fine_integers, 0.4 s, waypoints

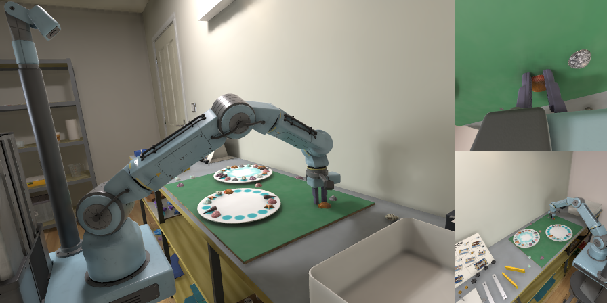R 689 -138 864, 1 0 -100, 97 -25 1, 19. Camera 58 -699 1221, 46 86 -20, 87 -49 -9
68937,-13814,86389,24833,19156,59,1915

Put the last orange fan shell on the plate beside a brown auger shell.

67063,-20599,86018,24891,19147,-37,1912
